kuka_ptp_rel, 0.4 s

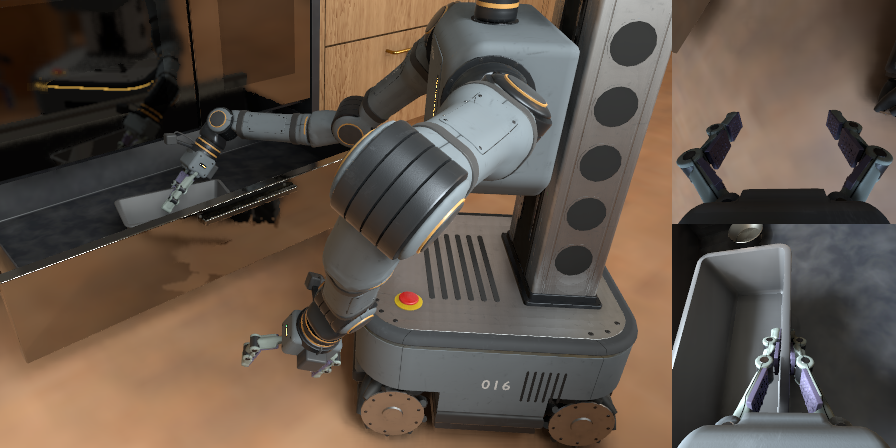R joints 35 19 50 57 -63 126, 687 -283 67, 53 48 -70, 55 -82 -15, 6. L joints -60 117 134 -14 -28 -126, 350 229 76, 44 -31 -84, -89 -25 -38, 106. Torso joints 88. Camera 237 911 760, 4 -85 -52, -100 -6 2

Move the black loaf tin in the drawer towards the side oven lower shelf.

R: PTP_REL {A1 -13.69, A2 12.55, A3 11.84, A4 14.95, A5 -2.18, A6 -2.73}
R: GRIP(0.4)
L: PTP_REL {A1 -0.02, A2 0.04, A3 -0.04, A4 -0.06, A5 0.04, A6 0.10}
